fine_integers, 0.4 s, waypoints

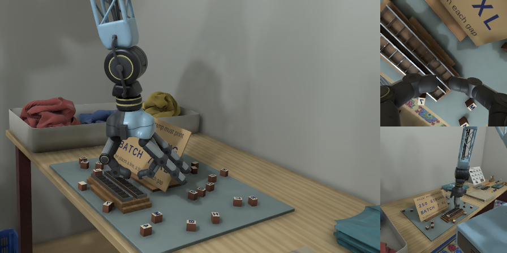R 556 -29 70, 12 3 -99, 86 -51 9, 15, tips 0 -21 158, 30 124 158, 0 18 160, -30 124 158. Base. Camera 288 -922 443, 40 88 -25, 92 -39 8
55647,-2879,7048,26877,15430,1807,1517,0,-2057,15807,3034,12386,15777,0,1790,15991,-3034,12394,15771,0,0,0

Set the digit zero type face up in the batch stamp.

61897,-6180,7567,22541,22339,2750,1527,0,-2068,15816,3034,12471,15686,0,1801,15983,-3034,12426,15728,7,-1,-1
